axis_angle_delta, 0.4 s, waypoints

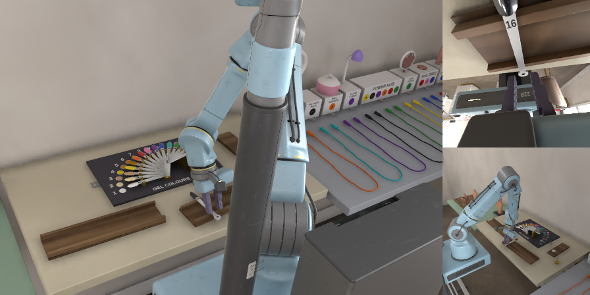R 341 -29 847, -37 -4 -93, 11 -99 0, 22. Base. Camera -444 513 1679, 68 -48 -56, -53 -84 8

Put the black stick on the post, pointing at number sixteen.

position: -1.0 -0.2 -0.5; rotation: -0.44 0.02 -0.90 0.1
base: 0.0 0.0 0.0
